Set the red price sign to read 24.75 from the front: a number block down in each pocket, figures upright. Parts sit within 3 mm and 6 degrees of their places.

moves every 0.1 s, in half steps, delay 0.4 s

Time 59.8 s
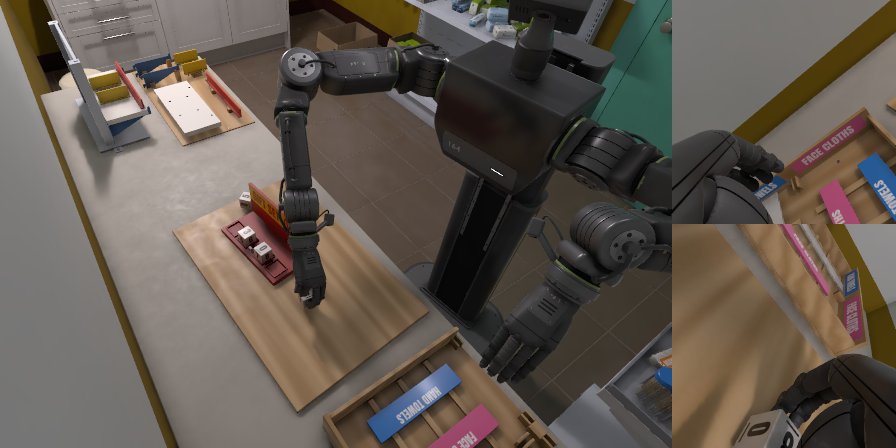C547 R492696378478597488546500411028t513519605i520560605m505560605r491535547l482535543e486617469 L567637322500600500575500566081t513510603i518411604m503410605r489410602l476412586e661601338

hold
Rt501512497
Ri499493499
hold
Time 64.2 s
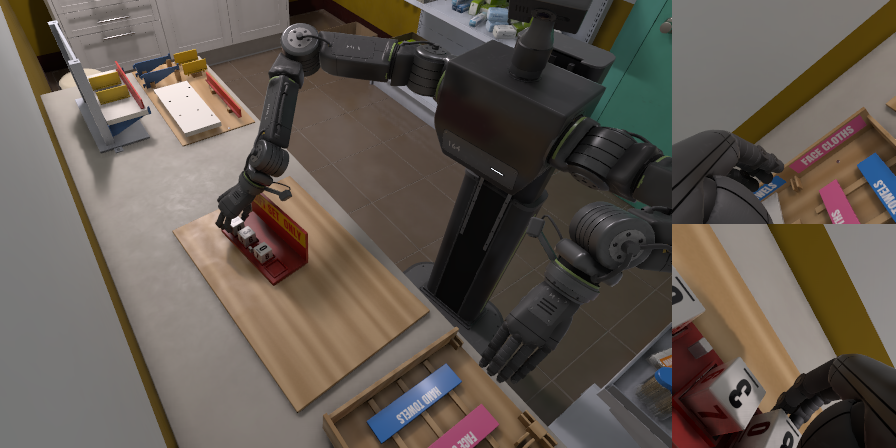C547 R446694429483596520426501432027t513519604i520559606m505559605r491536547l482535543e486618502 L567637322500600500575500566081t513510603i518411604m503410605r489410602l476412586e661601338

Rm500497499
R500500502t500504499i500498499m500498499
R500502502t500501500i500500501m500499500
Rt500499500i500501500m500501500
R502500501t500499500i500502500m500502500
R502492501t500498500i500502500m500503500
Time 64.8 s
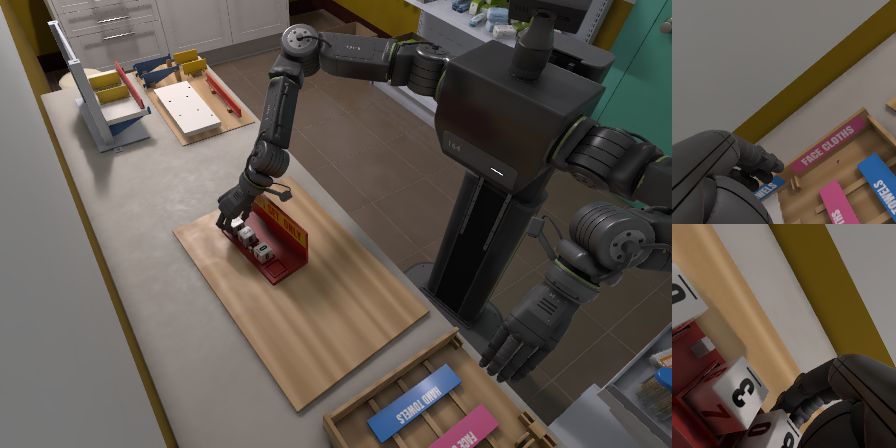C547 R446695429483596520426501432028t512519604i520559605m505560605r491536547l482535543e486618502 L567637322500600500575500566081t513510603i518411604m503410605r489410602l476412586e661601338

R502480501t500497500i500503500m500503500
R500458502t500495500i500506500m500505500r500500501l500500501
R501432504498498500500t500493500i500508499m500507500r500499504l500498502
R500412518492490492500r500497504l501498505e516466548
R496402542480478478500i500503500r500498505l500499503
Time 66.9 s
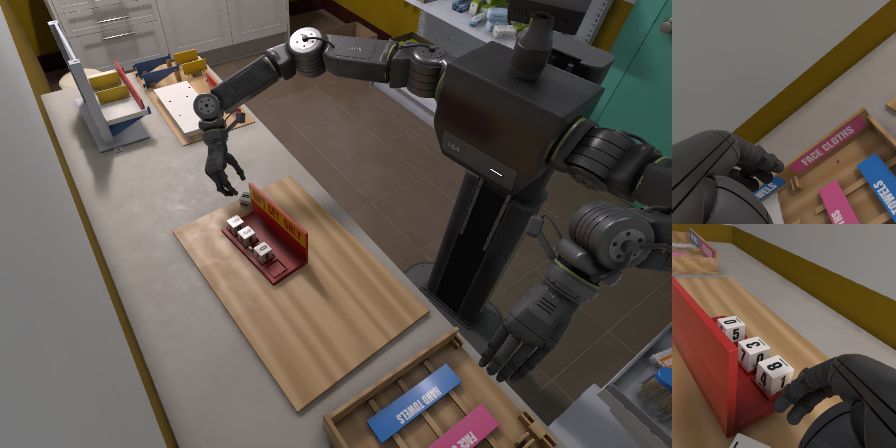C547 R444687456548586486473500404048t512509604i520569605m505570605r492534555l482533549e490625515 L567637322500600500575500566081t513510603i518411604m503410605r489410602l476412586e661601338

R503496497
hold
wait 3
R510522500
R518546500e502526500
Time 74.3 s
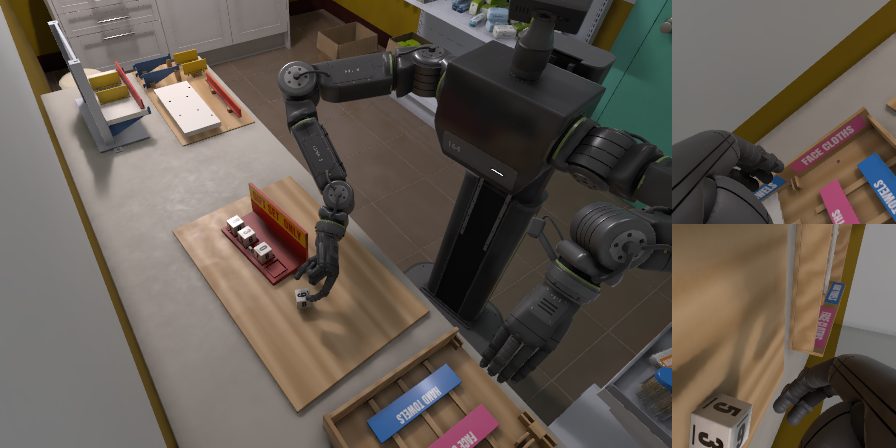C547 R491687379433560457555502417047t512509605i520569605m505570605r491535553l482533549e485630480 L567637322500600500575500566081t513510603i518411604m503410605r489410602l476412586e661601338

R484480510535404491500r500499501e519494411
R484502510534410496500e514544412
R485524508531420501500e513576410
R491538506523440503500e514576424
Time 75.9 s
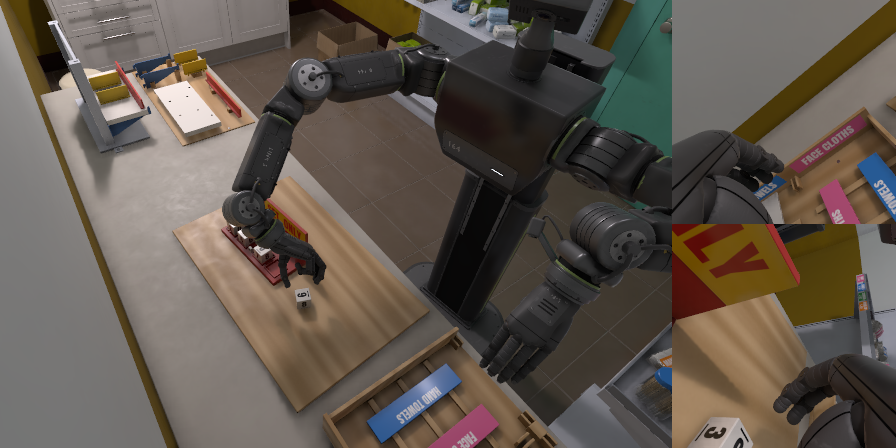C547 R489685381511586451598500521048t512509605i520569605m505570605r491534555l482533550e491615455 L567637322500600500575500566081t513510603i518411604m503410605r489410602l476412586e661601338

R500410502
R500438502
R500468502
hold
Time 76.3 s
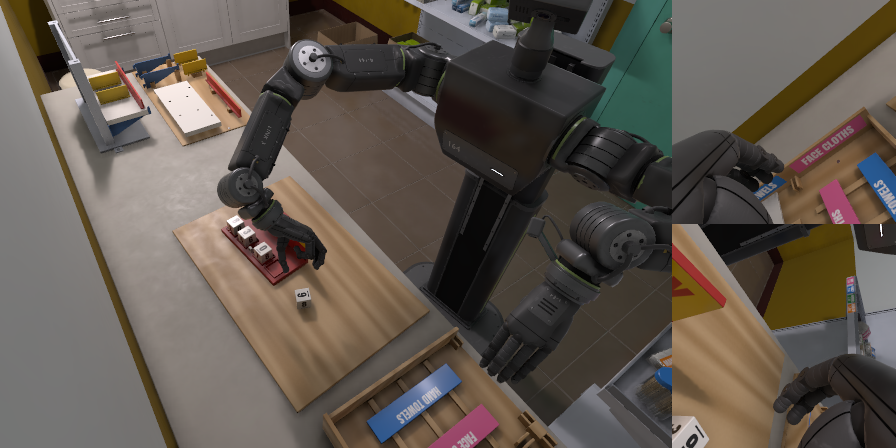C547 R489670381510586451598500521048t512509605i520569605m505570605r491534555l482533550e491607458 L567637322500600500575500566081t513510603i518411604m503410605r489410602l476412586e661601338

hold
R503498503
hold
hold
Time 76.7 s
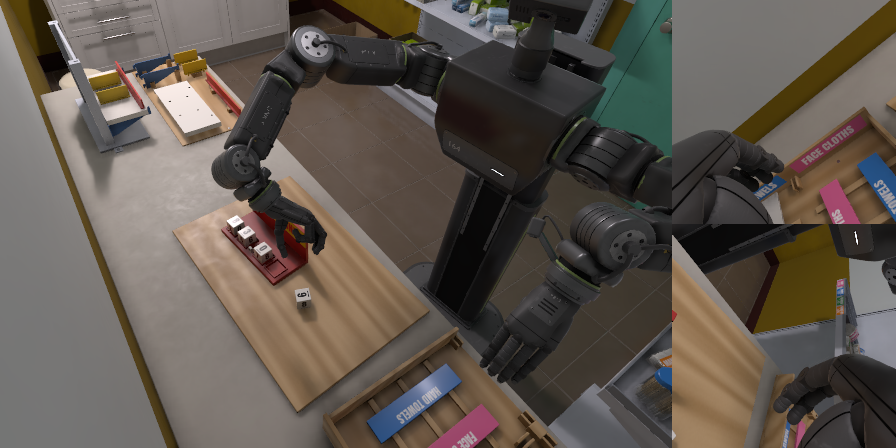C547 R489660381510586451598500521048t512509605i520569605m505570605r491534555l482533550e491601460 L567637322500600500575500566081t513510603i518411604m503410605r489410602l476412586e661601338

hold
R501496498498500499500
R507492488491502496500e502502491
R515484470481504490500e504502493
R525472451468510485500e502500491
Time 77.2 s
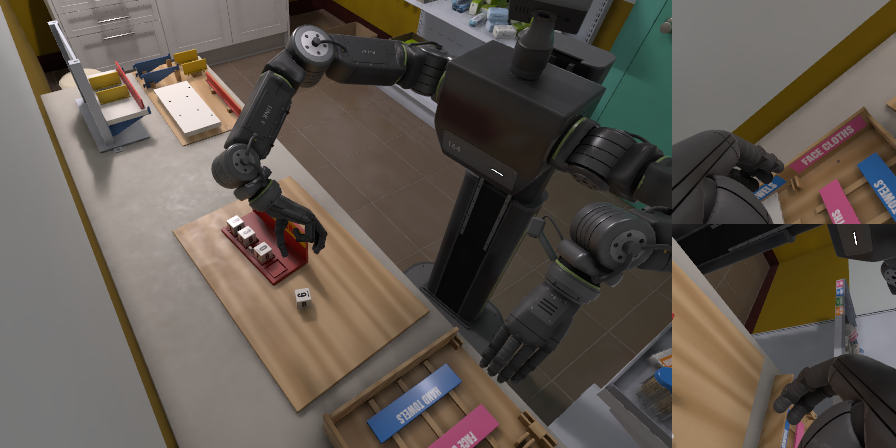C547 R489660381511586451598500521048t512509605i520569605m505570605r491534555l482533550e491601460 L567637322500600500575500566081t513510603i518411604m503410605r489410602l476412586e661601338

R529458433458514481500e501504496
R530444419447522478500e500504498
R523430408440530475500e500506498
R511420403438542472500e500504498
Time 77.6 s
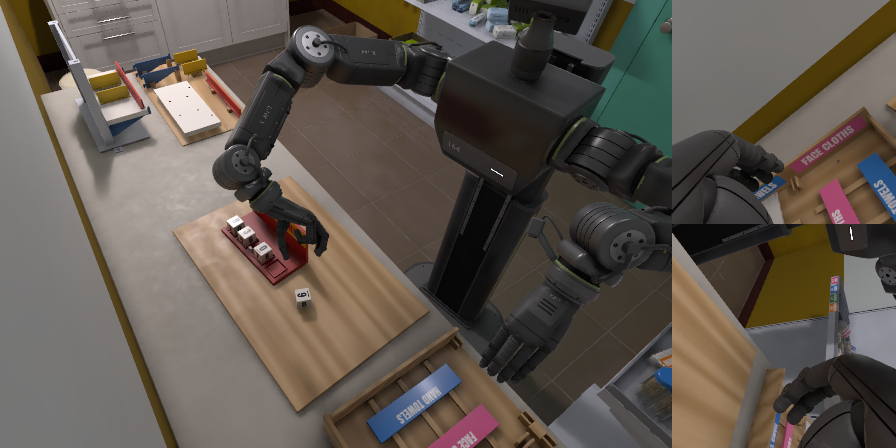C547 R491658377513583445598498520048t512509605i520569605m505570605r491534555l482533550e492601460 L567637322500600500575500566081t513510603i518411604m503410605r489410602l476412586e661601338

R494414401440552472500e500508498
R475416405445564470500e498510499
R455428416458572471500e498510499
R440450432472580470500e498508499
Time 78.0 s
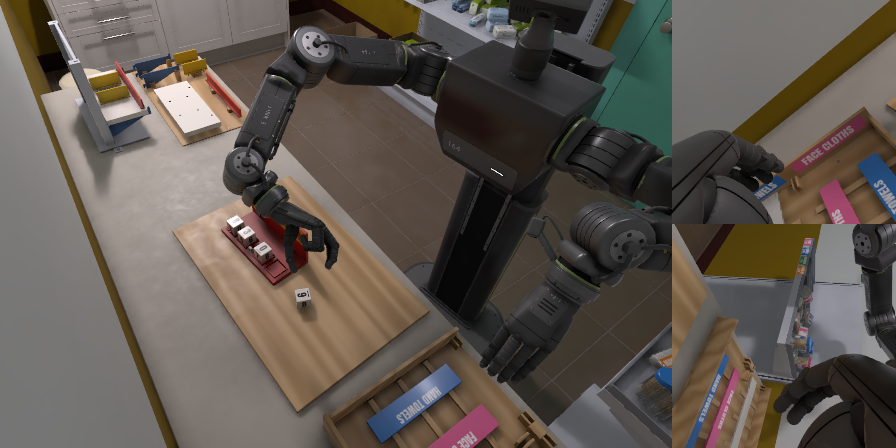C547 R496648362513561422599490509048t512509605i520569605m505570605r491534555l482533550e492601459 L567637322500600500575500566081t513510603i518411604m503410605r489410602l476412586e661601338

R430484451492582469500e498510500
R436520473513580468500e498510499
R450556496535570467500e498510499
R464584519556558478500e500504500
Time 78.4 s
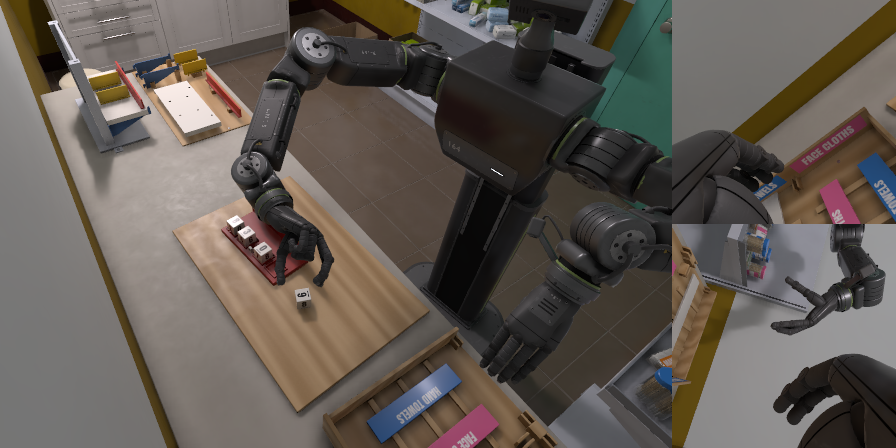C547 R490633345489535407593472478048t512509605i520569605m505570605r491534555l482533550e492602459 L567637322500600500575500566081t513510603i518411604m503410605r489410602l476412586e661601338

R458588545573540511500e500498502
R445574569583516544500e501490504
R445554586587490559500e500488508
R459540594586468555500e499488506
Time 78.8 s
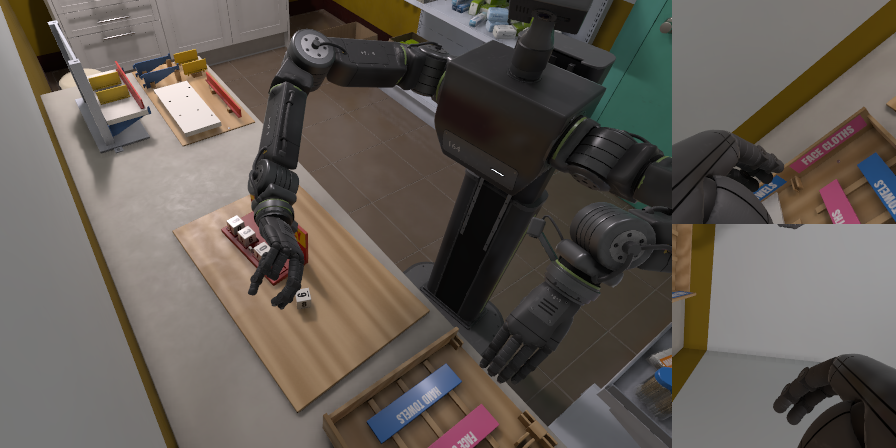C547 R479638340457547423568461438048t512509605i520569605m505570605r491534555l482533550e492602458 L567637322500600500575500566081t513510603i518411604m503410605r489410602l476412586e661600338

R485534598584452541500e499492506
R525538601580440517500e499496504
R564542602574432492500e500498500
R594536597565430472500e501500498
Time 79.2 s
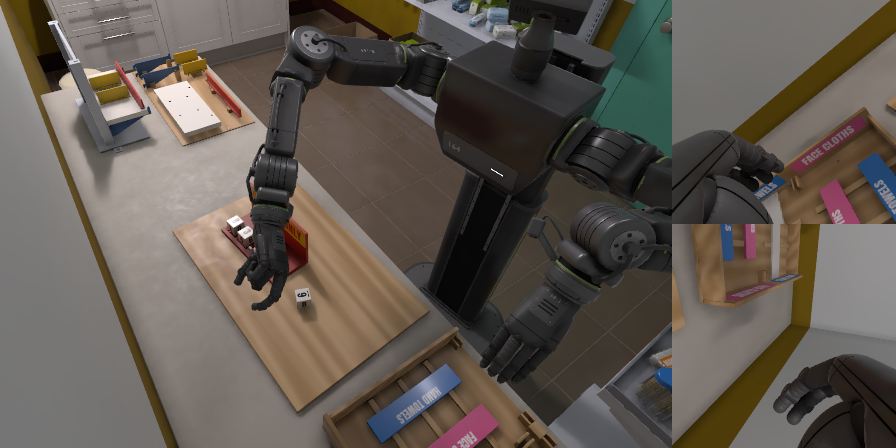C547 R469651352438564455565509424048t512509605i520569605m505570605r491534555l482533550e491601460 L567637322500600500575500566081t513510603i518411604m503410605r489410602l476412586e661601338

R601522586552430460500e502502491
R597506575539434458500e502502493
R583496562525442461500e501502494
R563490548517454467500e501502496
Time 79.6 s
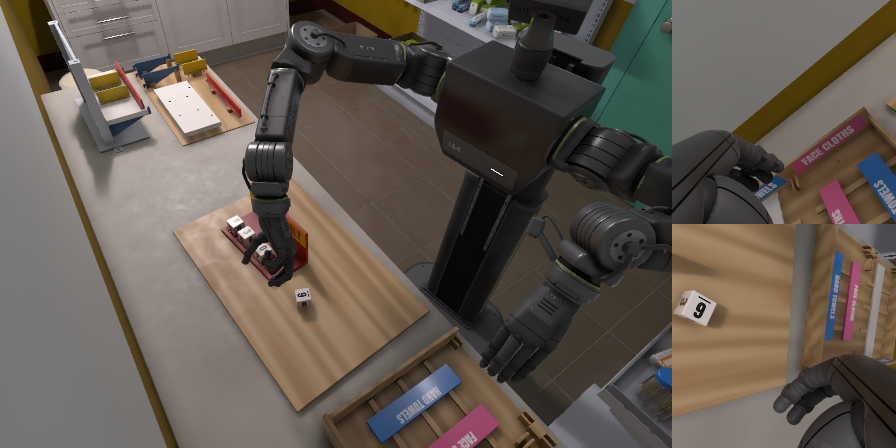C547 R474658369446577466583543464048t512509605i520569605m505570605r491534555l482533550e491600462 L567637322500600500575500566081t513510603i518411604m503410605r489410602l476412586e661601338

R543490535511470477500e501504494
R526494521507482486500e502504491
hold
hold
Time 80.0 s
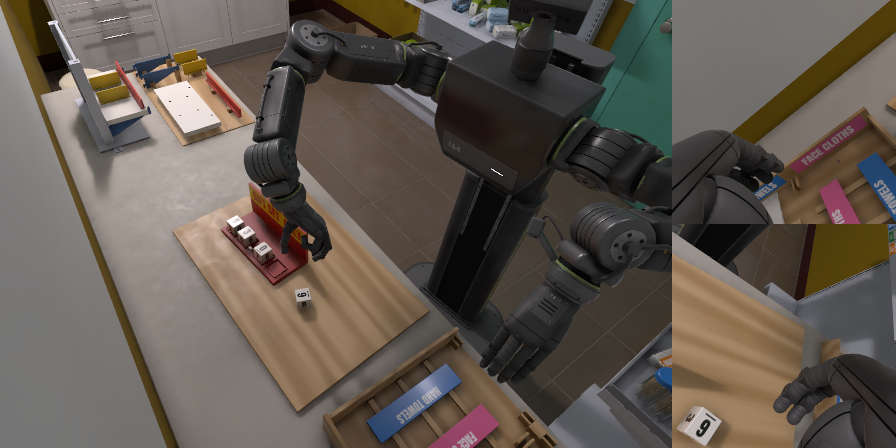C547 R491660381478593470597525506048t512509605i520569605m505570605r491534555l482533550e491599462 L567637322500600500575500566081t513510603i518411604m503410605r489410602l476412586e661601338

hold
hold
R496510499
R490528494
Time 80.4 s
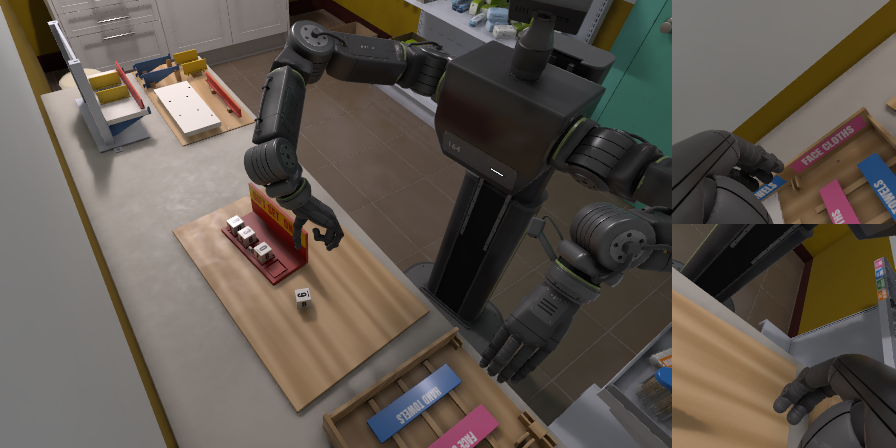C547 R496660385489595471597517518048t512509605i520569605m505570605r491534555l482533550e491600462 L567637322500600500575500566081t513510603i518411604m503410605r489410602l476412586e661601338

R483560488
R477588483e502554465
R477608481e505564460
R480610484e507566459
R485590491
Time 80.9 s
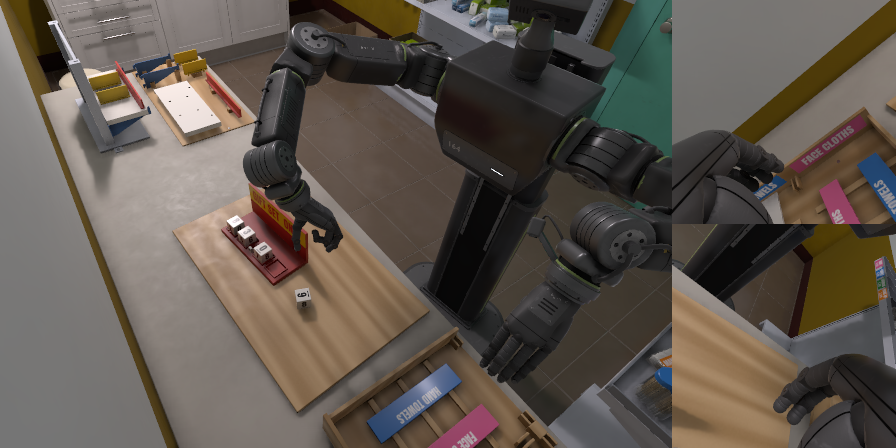C547 R495661384489595472597517518048t512509605i520569605m505570605r491534555l482533550e491601461 L567637322500600500575500566081t513510603i518411604m503410605r489410602l476412586e661601338

R491564496
R496532499
hold
hold
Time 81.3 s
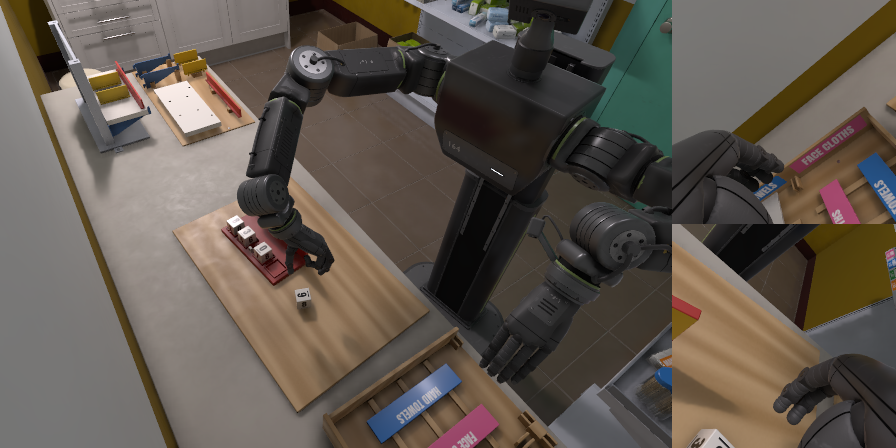C547 R492678381489595472597516518048t512509605i520569605m505570605r491534555l482533550e492611455 L567637322500600500575500566081t513510603i518411604m503410605r489410602l476412586e661600338

R501500504
hold
R501504504
R500524500
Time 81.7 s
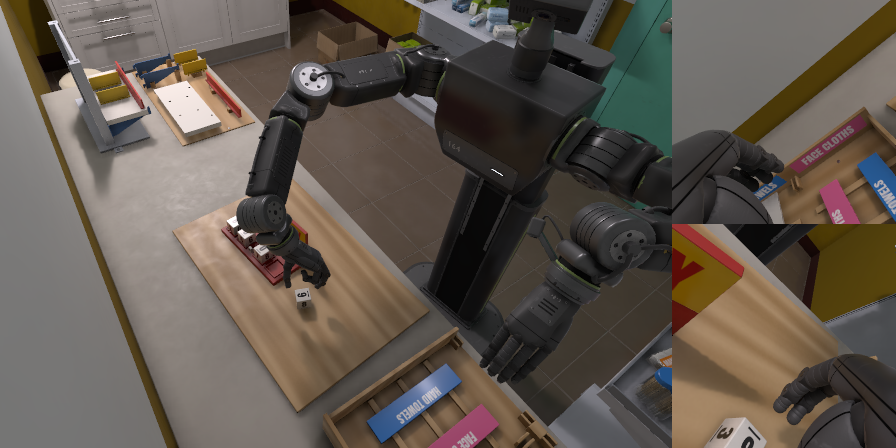C547 R490686380489595472597517518048t512509605i520569605m505570605r491534555l482533550e492616452 L567637322500600500575500566081t513510603i518411604m503410605r489410602l476412586e661601338

R500546498498502500500
R500556498
R500550500
R500534502e507518486
R500520502t500502500i500497500m500497500e505512488
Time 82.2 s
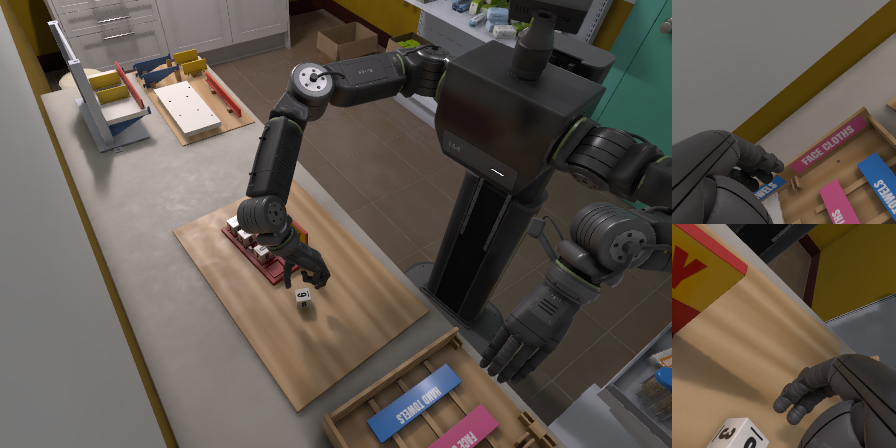C547 R490687380489595472597517518048t512509605i520569605m505570605r491534555l482533550e492617452 L567637322500600500575500566081t513510603i518411604m503410605r489410602l476412586e661601338

R502510501500500500500t500508500i500491500m500492500e505506488
Rt500502500i500498500m500497500
Rt501509499i499496500m500496500r500500499l501500499
Rt500501500i500498500r501500500l501500500
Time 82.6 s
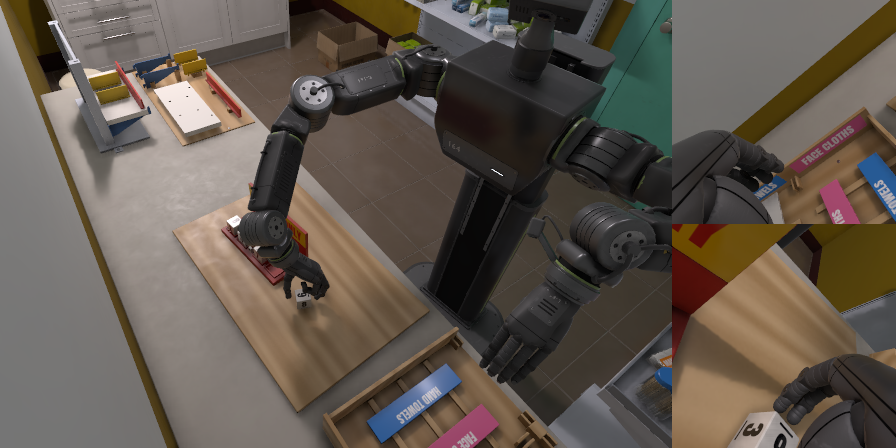C547 R490696379489595471597517517048t512509605i520569605m505570605r491534555l482533550e493623450 L567637322500600500575500566081t513510603i518411604m503410605r489410602l476412586e661600338

Rt500504500i500495500m500495500r500500501
Rt500503500i500495500m500495500r500500501l500500501
Rt500508498m500497499r500500499
Rt502520495i499492498m500492497r500500498l500500498
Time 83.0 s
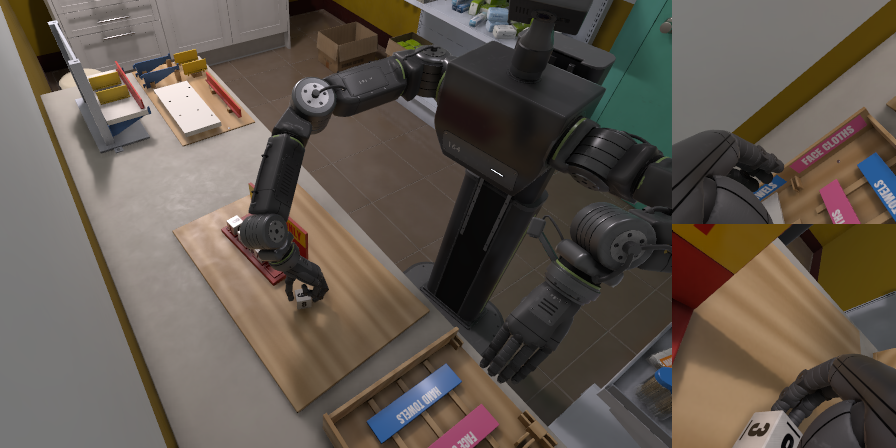C547 R490698379489595471597517517038t513514605i520565605m505565605r491534555l482533550e493623450 L567637322500600500575500566081t513510603i518411604m503410605r489410602l476412586e661601338

R499494506500506500500t503529490i499487496m500488495r500500497
R498488507500516500500t503526491
R495484512500532500500t502525492i498486496m499487496r500500498l501500498e484494535
R491480515500548500500t502522493i498487497m499488496r500500498
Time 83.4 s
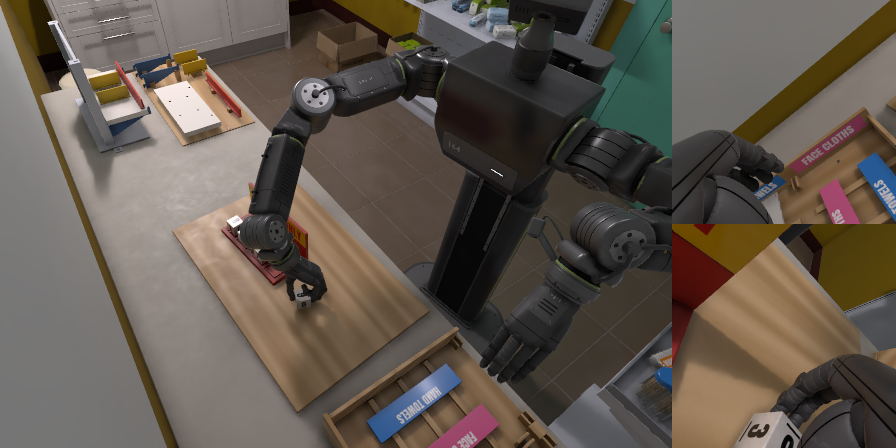C547 R490698379489595471597517517030t513518604i520560605m505560605r492534556l482533550e493623450 L567637322500600500575500566081t513510603i518411604m503410605r489410602l476412586e661601338

R488480519500566500500t502520494i499488497m499489497r500500498l501500498
R485480522498580500500t501517495i500491498m500492498r500500498l500500498
R483482525498588500500t501515496i499492498m500493498r500500498
R483484525498590499500t501512497i499493498m500494498r500500498l500500498
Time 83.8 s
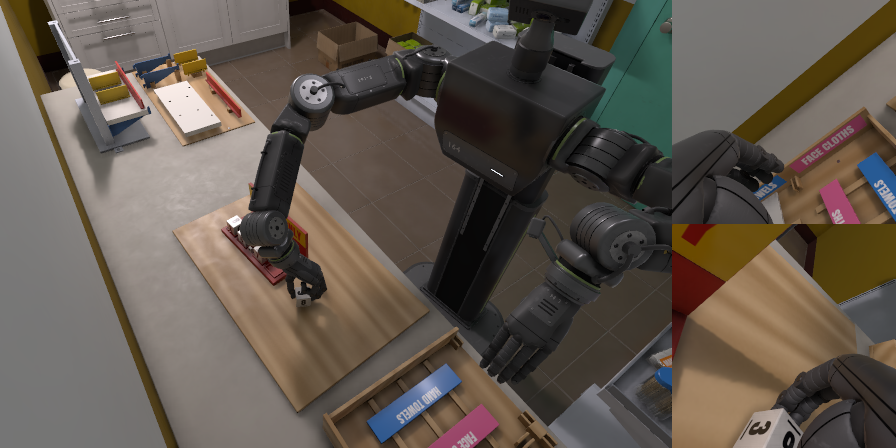C547 R490696379486595473598517509027t513520604i520560605m505560605r492534553l482533548e492622452 L567637321500600500575500566081t513510603i518411604m503410605r489410602l476412586e661601338

R483486523500590498500t501511498i499494499r500501498e490462544
R483486523500590498500t501510498l500501499e494464534
R483488523500590498500t501513497i499493499l500501499e498460527
R483488523500590498500t501514497r499501499e502462516
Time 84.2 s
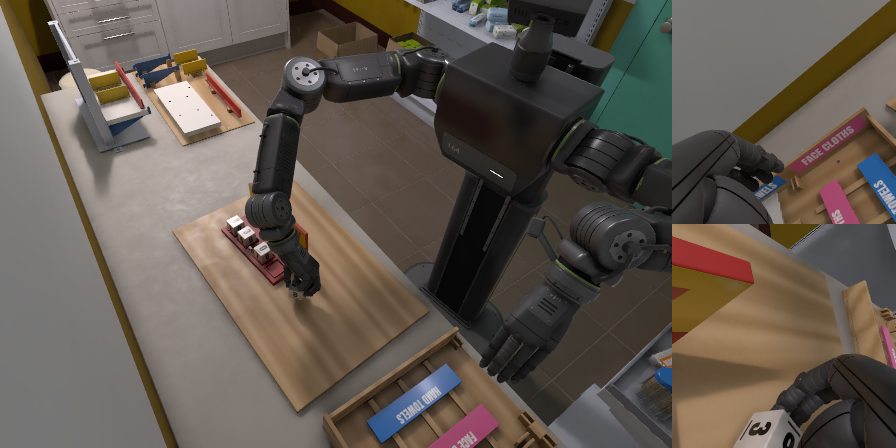C547 R487693383475595481593518467027t513520604i520560605m505560605r492533550l482533545e488617463 L567637322500600500575500566081t513510603i518411604m503410605r489410602l476412586e661601338

R482488521500590500500i500492498l500501499e504464509
R482490521500592500500e500486510
R482492519498592500500e496510515
R479492522498592500500i499493498r500501499e492526518
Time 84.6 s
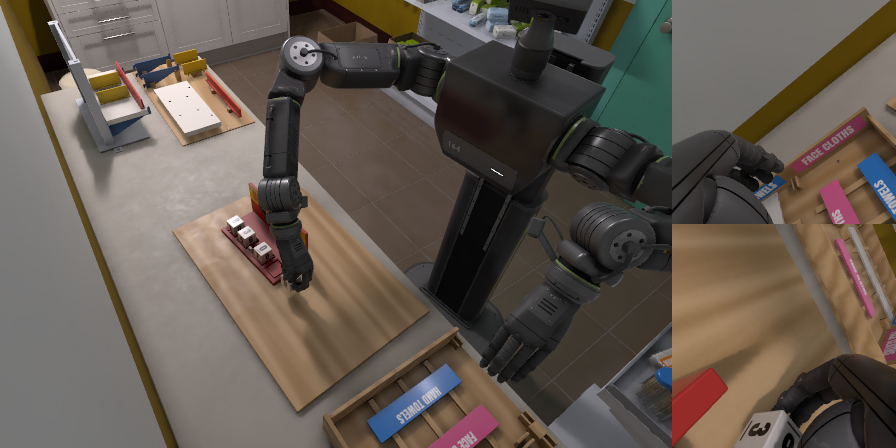C547 R483691387469595496563517424028t513519604i520560605m505560605r492534548l482534544e487610470 L567637322500600500575500566081t513510603i518411604m503410605r489410602l476412586e661601338

R476492520498592500500e495522505
R477494522498592500500e500512490
R479498522500592500500
R479498522500590502500t501515497i499492499m500493498
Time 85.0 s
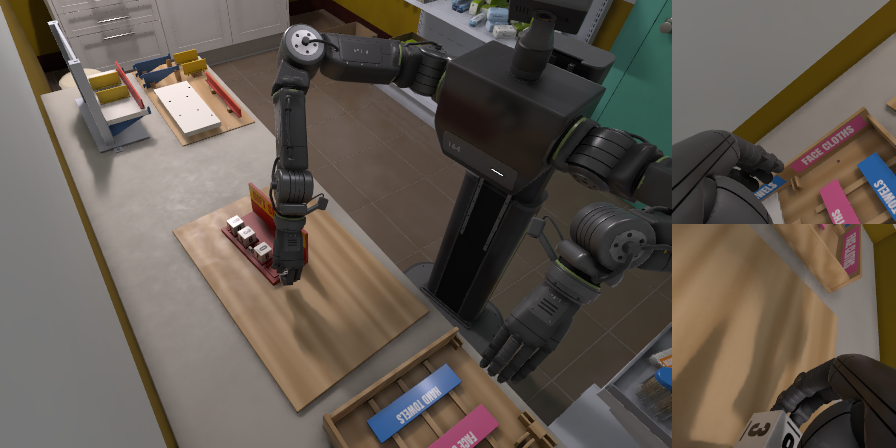C547 R480690391472595513516518403028t513519604i520559605m505560605r491535548l482535543e487606472 L567637322500600500575500566081t513510603i518411604m503410605r489410602l476412586e661601338

R480500519500582502500t501515496
R484506518500570500500i499492498
R489508515500550500500t501514497
R492510510500532500500t500512497i499493498m500494498
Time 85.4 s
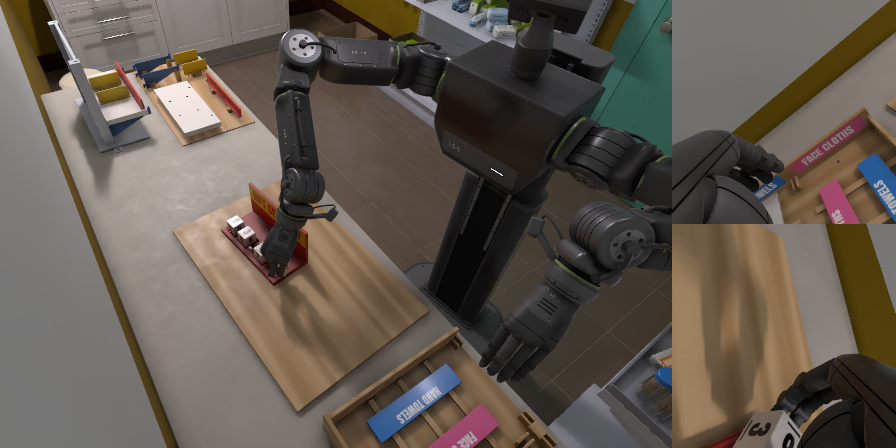C547 R477689395482595525463517408028t513519604i520560605m505560605r491536547l482535543e486609473 L567637322500600500575500566081t513510603i518411604m503410605r489410602l476412586e661601338

R496508507500516500500
R499504504500508500500
Rt501514497m500493498
hold
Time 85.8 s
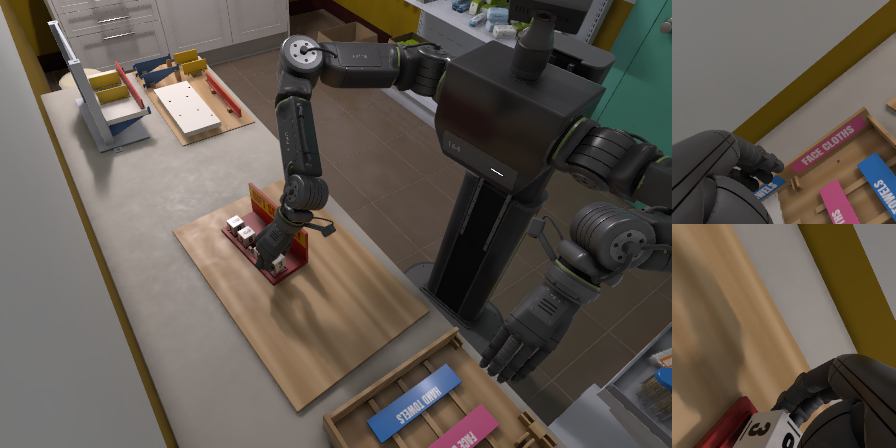C547 R474690398494595530428517432028t513519604i520560605m505560605r491536547l482535543e487610469 L567637322500600500575500566081t513510603i518411604m503410605r489410602l476412586e661601338

Rt502515497i499492499
R500500502500500502500
R501504504497498505500
R501510504496498509500t501513497i500493498e501500496
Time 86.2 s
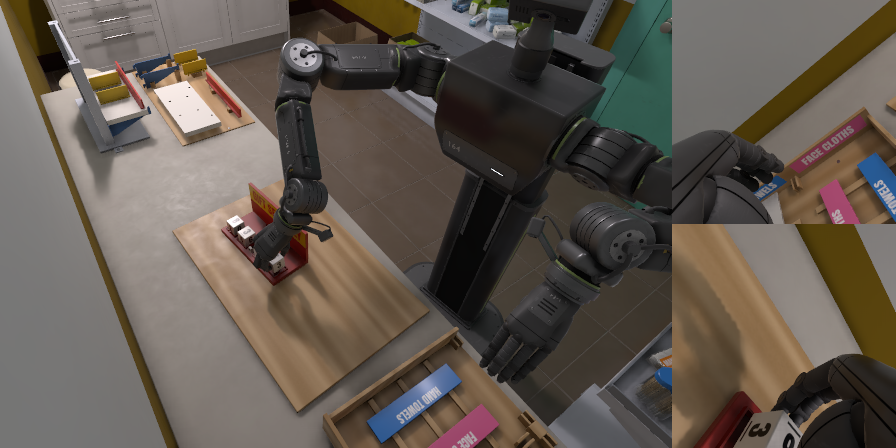C547 R473691398497595530423517438028t512519604i520559605m505560605r491536547l482535543e487611468 L567637322500600500575500566081t513510603i518411604m503410605r489410602l476412586e661601338

R501514504t501510498i500494499m499495499
R500514502497500505500t500509498i500495499m499496499
R502512501t500508499
R500510502t500507499
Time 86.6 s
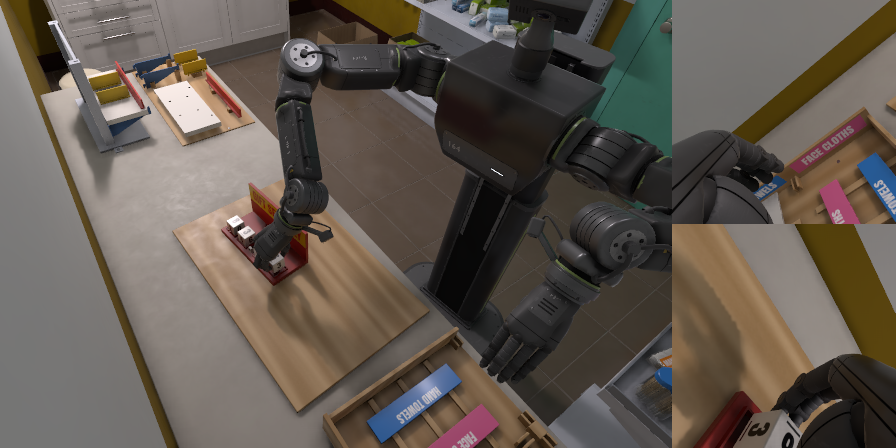C547 R473691398496595530423516438028t513519604i520560606m506560605r491536547l482535543e487611468 L567637322500600500575500566081t513510603i518411604m503410605r489410602l476412586e661601338

Ri499495499
R501504504i499496499m500496499
Rt501507498m500497499r500500501l500500501
Ri500497499
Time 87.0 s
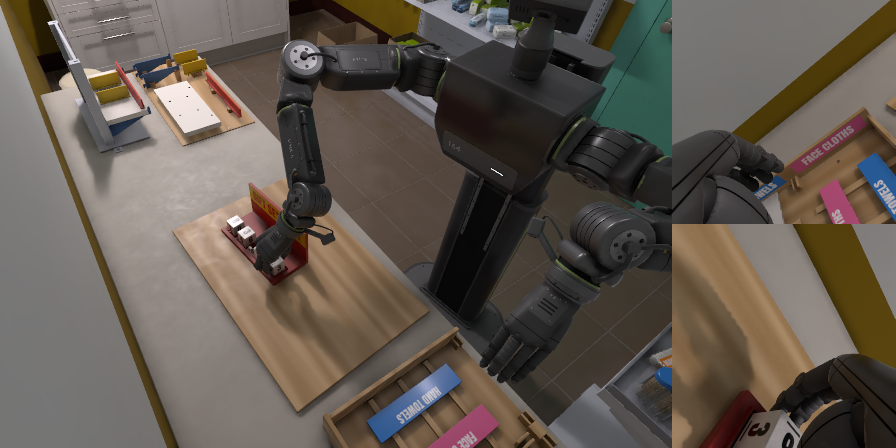C547 R473694398492596529423512437028t512519605i520560606m505560605r491536547l482535543e487612468 L567637322500600500575500566081t513510603i518411604m503410605r489410602l476412586e661601338

Ri500496499
Rt501507499
Rt500502500i500499500m500499500
Rt500499500i500501500m500501500
Rt500499500i500502500m500502500
R500498502t500498500i500502500m500502500
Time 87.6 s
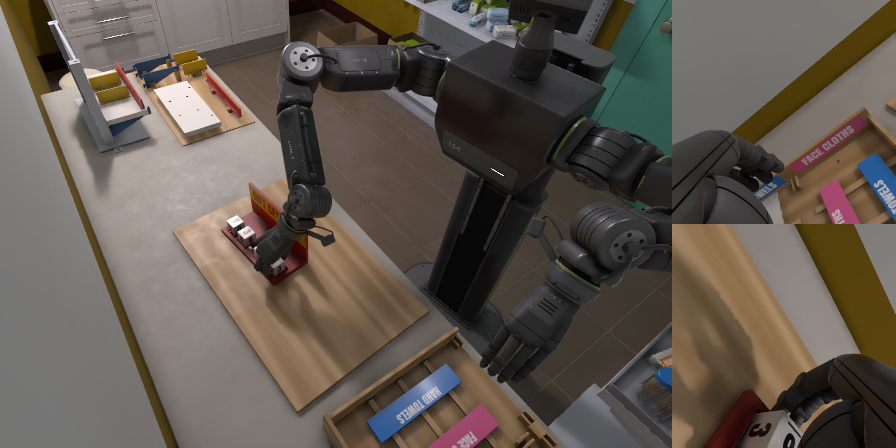C547 R473695398492596528423512437030t512518604i520560605m505561605r492536548l482535544e487613467 L567637322500600500575500566081t513510603i518411604m503410605r489410602l476412586e661601338

R500486500t500497500i500502500m500502500
R498468499i500503500m500503500
R490436492t500492500i500508500m500508500r500500502l501498502
R483408488t501488500i500512500m500512500r500500503l500499502e505456505
R477390481t501489500i500511500m500511500r500499503l501498503e509446502
R476390479l500499504
R481410482t500497500r500498503
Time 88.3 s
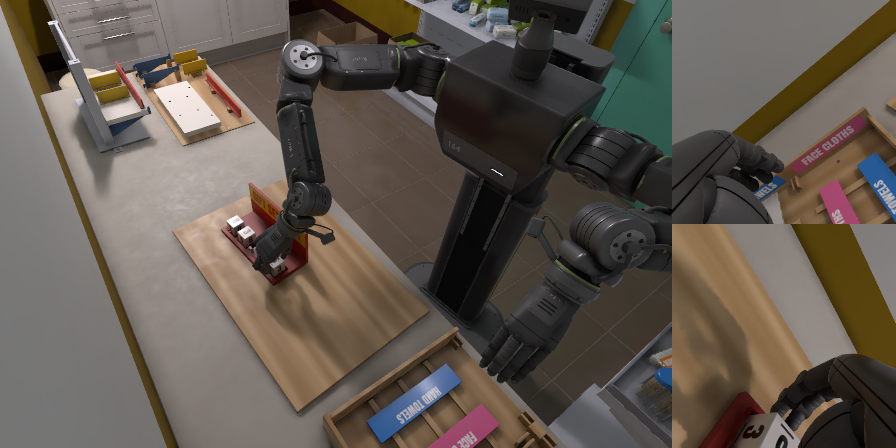C547 R473692398492596528423512437037t512515604i520564605m505564605r492536548l482535544e487612468 L567637322500600500575500566081t513510603i518411604m503410605r489410602l476412586e661601338

R487438489r500498503
R493466496
Rr500500502l501500501
hold
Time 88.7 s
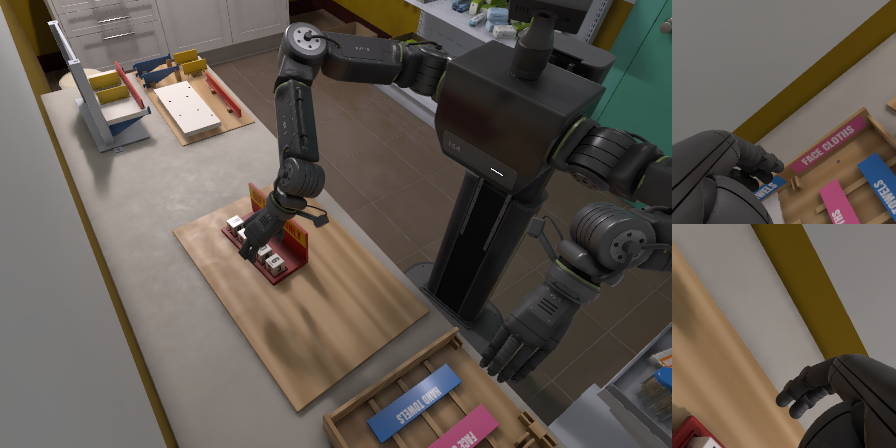C547 R469675395492596528423512437061t513503604i520576605m505576605r492535552l482532548e488604469 L567637322500600500575500566081t513510603i518411604m503410605r489410602l476412586e661600338

Rr500501501
hold
hold
hold
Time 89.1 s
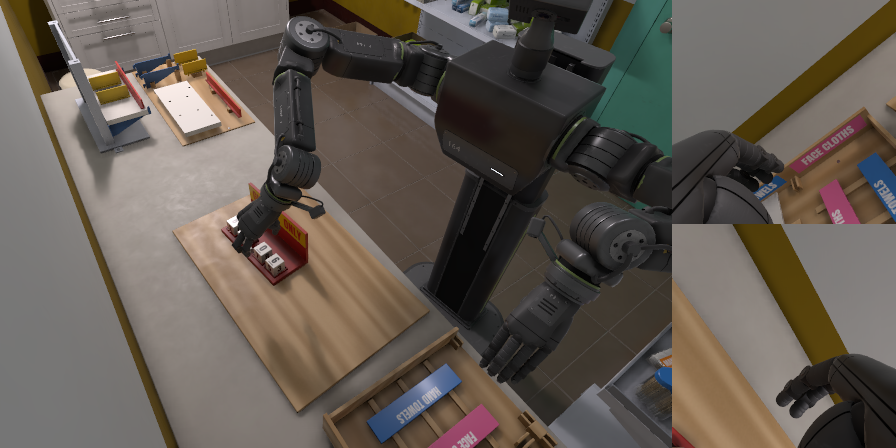C547 R468669393492596528423512437062t513502604i520576605m505577605r492533555l482532550e489601469 L567637322500600500575500566081t513510603i518411604m503410605r489410602l476412586e661600338

hold
hold
hold
hold
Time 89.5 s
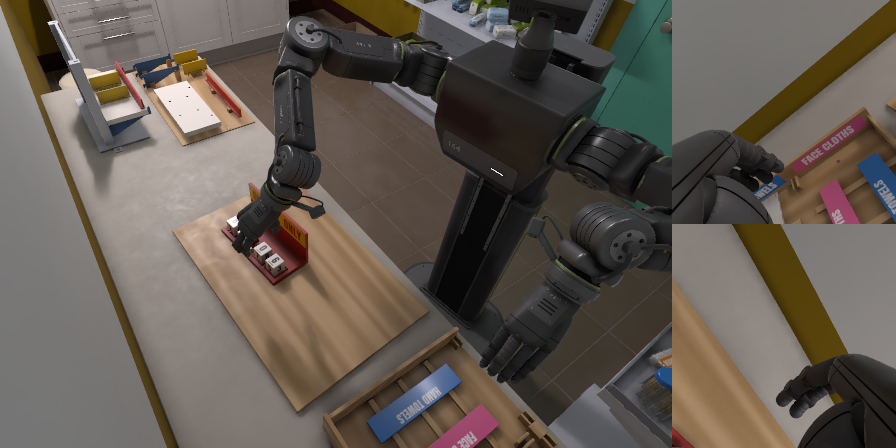C547 R468669393492596528423512437062t513502604i520576605m505577605r492534555l482532550e489601469 L567637322500600500575500566081t513510603i518411604m503410605r489410602l476412586e661600338

hold
hold
hold
hold
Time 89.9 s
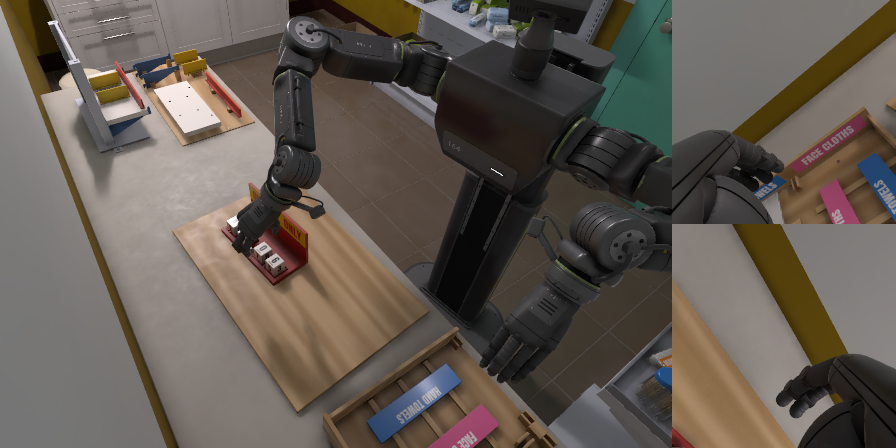C547 R468669393492596528423512437062t513502604i520576605m505577605r492534555l482532550e489601469 L567637322500600500575500566081t513510603i518411604m503410605r489410602l476412586e661600338

done
